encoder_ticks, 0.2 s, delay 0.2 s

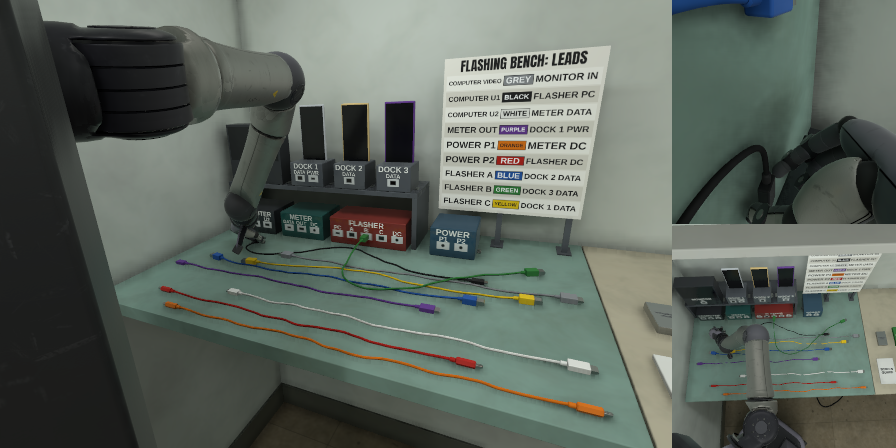R joints 100 52 25 90 -6 36 -98, 550 -373 11, 31 -61 -72, 89 46 0, 15, tips 13 20 105, 13 58 105, 5 37 63, -8 34 56. Torso joints 811. Base. Camera -380 -160 362, 85 -41 -33, -45 -89 -5
3182,2637,2335,3073,1980,2462,932,15,13,20,105,13,58,105,5,37,63,-8,34,56,811,0,0,2048

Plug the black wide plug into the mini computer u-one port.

3181,2637,2335,3071,1978,2458,933,7,12,26,105,13,54,105,5,37,63,-8,34,56,811,0,0,2048
